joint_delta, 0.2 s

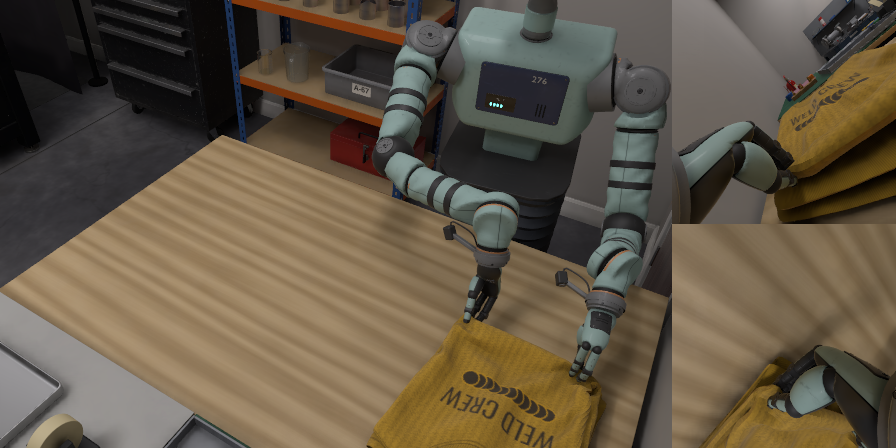R joints 72 12 -53 72 69 -97 -62, 595 43 66, 83 -15 -54, -44 43 -79, 2, tips 11 27 105, 18 41 105, 6 43 105. L joints 32 13 2 96 24 -69 35, 638 241 65, 40 -7 -91, -91 -9 -39, 0, tips 7 -28 105, 18 -38 104, 4 -43 106. Torso joints 222. Base. Camera 1372 104 923, -70 -30 -65, -40 92 1

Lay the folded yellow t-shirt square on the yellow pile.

R499502501507503495504521t501489500i500520500m498515500 L500501501502503497499521t505510500i501478502m499485500 B500500500
